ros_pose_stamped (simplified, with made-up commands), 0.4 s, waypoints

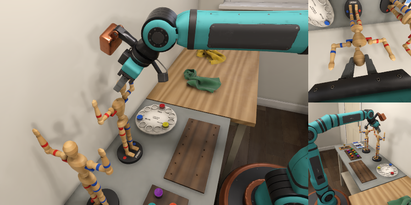R 675 189 358, 61 15 -78, -23 97 0, 30. Camera 324 562 679, 41 -66 -63, -88 -48 -7
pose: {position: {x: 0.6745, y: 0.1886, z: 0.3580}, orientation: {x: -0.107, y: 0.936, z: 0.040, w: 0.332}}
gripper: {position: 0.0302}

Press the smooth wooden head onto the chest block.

pose: {position: {x: 0.6938, y: 0.2019, z: 0.3479}, orientation: {x: -0.107, y: 0.935, z: 0.041, w: 0.335}}
gripper: {position: 0.0000}
